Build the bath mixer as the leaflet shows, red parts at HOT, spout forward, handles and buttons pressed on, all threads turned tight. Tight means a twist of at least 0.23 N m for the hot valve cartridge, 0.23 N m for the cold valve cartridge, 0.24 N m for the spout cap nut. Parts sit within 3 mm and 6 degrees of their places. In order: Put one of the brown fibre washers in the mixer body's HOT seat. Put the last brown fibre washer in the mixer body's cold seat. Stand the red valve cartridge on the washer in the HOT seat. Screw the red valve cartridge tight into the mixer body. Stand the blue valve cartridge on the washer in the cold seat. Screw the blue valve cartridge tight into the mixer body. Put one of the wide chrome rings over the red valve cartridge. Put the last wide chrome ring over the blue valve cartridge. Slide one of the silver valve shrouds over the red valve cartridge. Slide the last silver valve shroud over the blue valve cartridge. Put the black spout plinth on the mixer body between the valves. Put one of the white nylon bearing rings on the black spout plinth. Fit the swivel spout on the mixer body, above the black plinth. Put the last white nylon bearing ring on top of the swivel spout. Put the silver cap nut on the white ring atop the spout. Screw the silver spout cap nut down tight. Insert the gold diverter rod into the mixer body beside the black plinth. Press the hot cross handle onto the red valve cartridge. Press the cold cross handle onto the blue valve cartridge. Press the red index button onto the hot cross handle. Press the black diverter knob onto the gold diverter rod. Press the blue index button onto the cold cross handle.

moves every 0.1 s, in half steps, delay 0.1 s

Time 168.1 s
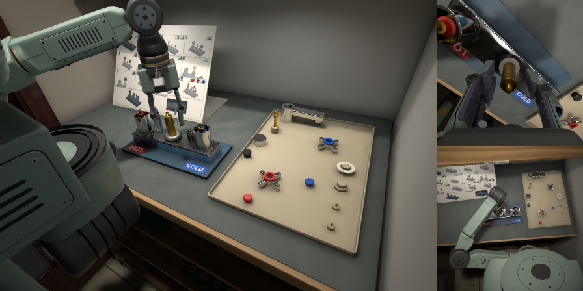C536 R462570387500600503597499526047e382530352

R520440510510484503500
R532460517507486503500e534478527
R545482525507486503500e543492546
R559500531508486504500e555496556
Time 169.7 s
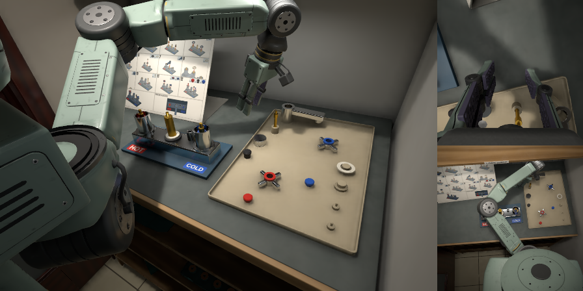C536 R523578412473593524567501574047e455521382

R597488512509480509500
R581490503507484507500
R563494499506488505500e585506478
R544500496505492504500e559500480
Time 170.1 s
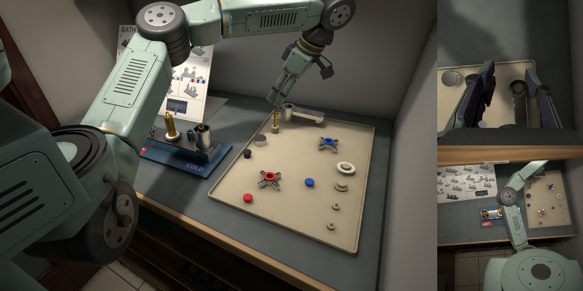C536 R542575413463590525556500583047e478523379

R525500497504494502500e536504489
hold
hold
R500500500
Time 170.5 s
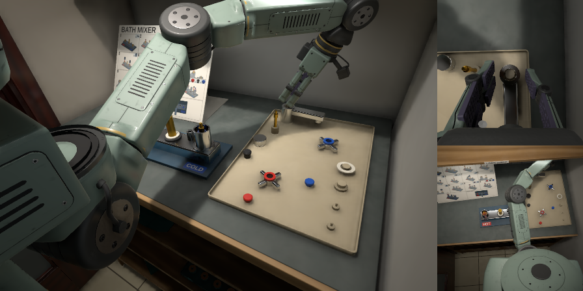C536 R547575413460588525553500585047e483524377

hold
R500506500502500503500
R498512501503496508500
R500526500503494508500
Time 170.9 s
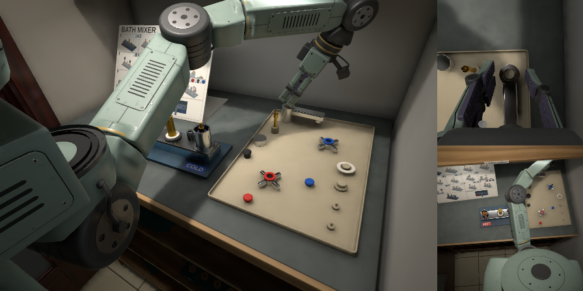C536 R547576413459588526553500585047e484525377

R500538500502494503500
R500544500
R498538501
R500528500
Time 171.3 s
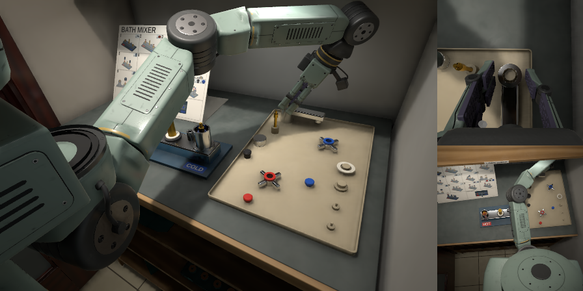C536 R547584413456586526550500587047e485528378

R500514500
R502506499500500500500
hold
R500500500500500500482
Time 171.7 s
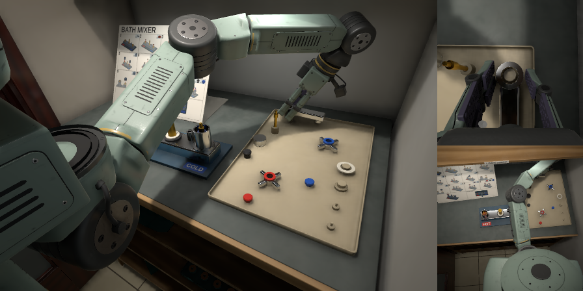C536 R547587413456586526550500587047e486529378

hold
hold
hold
hold
